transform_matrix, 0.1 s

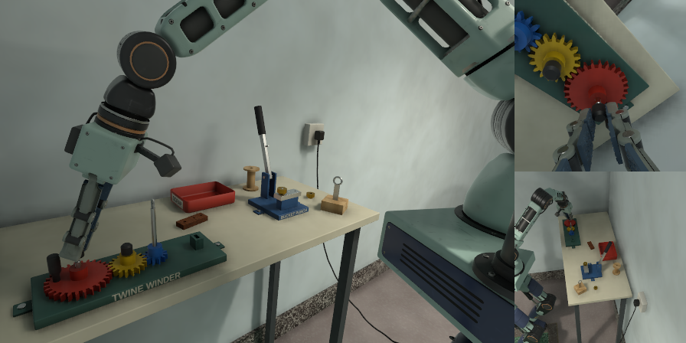R 181 611 85, 4 38 -92, -99 10 0, 17. Camera -257 454 316, 93 -23 -27, -23 -97 5
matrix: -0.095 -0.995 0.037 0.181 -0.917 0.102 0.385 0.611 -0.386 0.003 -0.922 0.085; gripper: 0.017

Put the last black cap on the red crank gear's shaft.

matrix: -0.095 -0.995 0.037 0.181 -0.917 0.102 0.386 0.611 -0.387 0.003 -0.922 0.080; gripper: 0.010
